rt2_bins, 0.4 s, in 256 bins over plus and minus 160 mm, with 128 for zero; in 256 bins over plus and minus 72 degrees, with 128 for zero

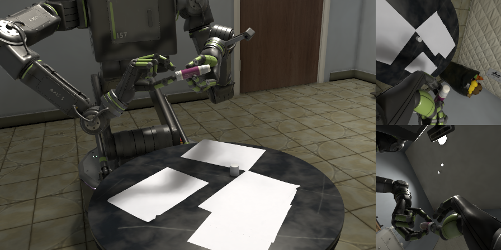R 452 14 677, 34 94 5, -29 6 95, 11, tips 14 31 125, 24 57 125, 6 57 125, -10 40 66, -21 39 60. L 468 67 673, 56 -81 19, -33 -1 94, 15, tips 11 -31 123, 24 -60 125, 6 -63 125, -10 -43 56, -22 -42 51. Camera 1306 -210 869, -89 28 -35, 31 95 -5

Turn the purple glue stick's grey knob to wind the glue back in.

0 128 128 128 128 128 128 237 129 132 127 128 128 128 128 128 128 128 128 128 128 128 128 128 128 128 128 128 128 254 129 128 128 129 126 129 128 128 128 128 128 128 128 128 128
